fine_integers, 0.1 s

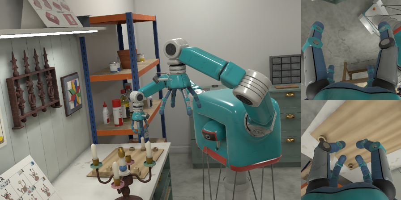R 316 -537 180, 1 1 -100, 91 -42 1, 35, tips 0 -24 123, 24 0 123, 0 24 123, -25 0 123. L 384 274 490, 0 0 -100, 0 -100 0, 126, tips 0 73 123, 73 0 123, 0 -73 123, -73 0 123. Base. Camera 849 1381 774, -30 -93 -20, -94 32 -9
31618,-53711,18043,-26457,-16931,-178,3501,0,-2421,12327,2406,0,12322,0,2420,12297,-2454,0,12323,38378,27430,48979,31406,-3,4,12610,0,7272,12312,7280,0,12308,0,-7279,12309,-7279,0,12309,0,0,0

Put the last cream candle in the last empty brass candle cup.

29508,-59643,16312,-26466,-16964,-141,3514,0,-2428,12325,2476,0,12308,0,2431,12292,-2466,0,12318,38402,27429,48970,31410,-4,15,12610,0,7273,12311,7281,0,12308,0,-7279,12309,-7280,0,12308,-5,0,0
